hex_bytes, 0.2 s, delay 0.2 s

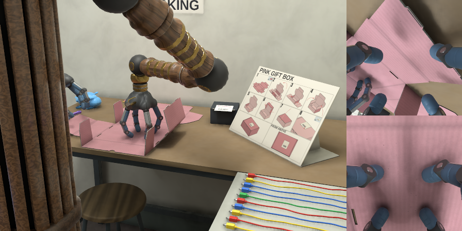R -136 606 1590, 1 100 -1, -41 1 91, 81, tips 0 -53 178, 48 -1 177, 0 48 176, -48 0 177. L -427 543 1705, 52 84 -14, -81 54 23, 97, tips 0 63 180, 55 0 179, 0 -54 179, -55 0 179. Base. Camera 626, 0 32 95, 100 1 0

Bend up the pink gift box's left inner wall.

8008008008008008008C88008008008008008008008008008008008008176F37EA8008008008FE8007D27FD800800800800800800800800800801801803
